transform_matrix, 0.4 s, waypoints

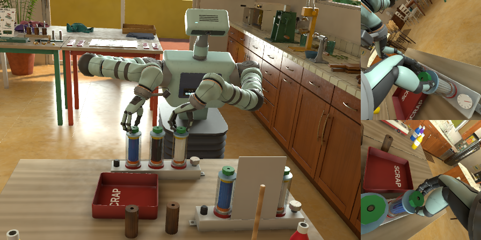R 515 -308 990, 0 1 -100, 66 -75 -1, 27, tips 1 20 103, 21 60 105, 5 59 105. L 515 -136 989, 1 0 -100, 36 93 1, 27, tips 23 -20 104, 20 -60 105, 5 -60 105. Base. Camera 1754 -336 1518, -92 14 -37, 13 99 7
right matrix: 0.754 0.657 0.001 0.515 0.657 -0.754 0.010 -0.308 0.007 -0.007 -1.000 0.990; gripper: 0.027; thumb: 0.001 0.020 0.103; index: 0.021 0.060 0.105; middle: 0.005 0.059 0.105
left matrix: -0.932 0.362 0.006 0.515 0.362 0.932 0.003 -0.136 -0.004 0.005 -1.000 0.989; gripper: 0.027; thumb: 0.023 -0.020 0.104; index: 0.020 -0.060 0.105; middle: 0.005 -0.060 0.105
base: 0.000 0.000 0.000

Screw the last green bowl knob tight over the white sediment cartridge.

right matrix: 0.275 0.961 -0.003 0.516 0.961 -0.275 0.004 -0.308 0.003 -0.004 -1.000 0.990; gripper: 0.042; thumb: 0.010 0.011 0.104; index: 0.021 0.066 0.105; middle: 0.005 0.068 0.105
left matrix: -0.942 -0.337 -0.002 0.516 -0.337 0.942 0.001 -0.136 0.002 0.002 -1.000 0.989; gripper: 0.042; thumb: 0.015 -0.012 0.104; index: 0.020 -0.067 0.105; middle: 0.005 -0.067 0.105
